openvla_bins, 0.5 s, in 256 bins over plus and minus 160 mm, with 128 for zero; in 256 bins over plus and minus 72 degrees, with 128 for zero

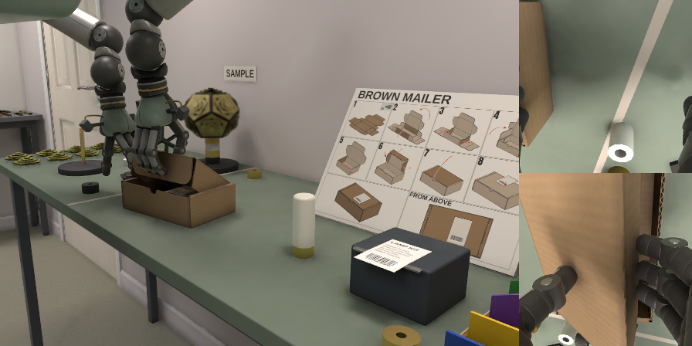R -198 -24 996, 11 92 37, -60 35 -72, 47, tips 0 -33 144, 23 32 146, 0 32 147, -23 32 147. L -331 -8 1132, 12 98 15, -78 0 63, 126, tips 0 76 145, 23 -74 146, 0 -74 146, -23 -74 146. Base. Camera 322, 0 -97 -23

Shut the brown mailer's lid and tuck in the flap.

123 144 126 129 129 127 117 128 124 129 128 131 128 128 131 128 128 131 128 128 128 128 128 128 128 255 128 128 128 128 128 128 128 128 128 128 127 128 128 128 128
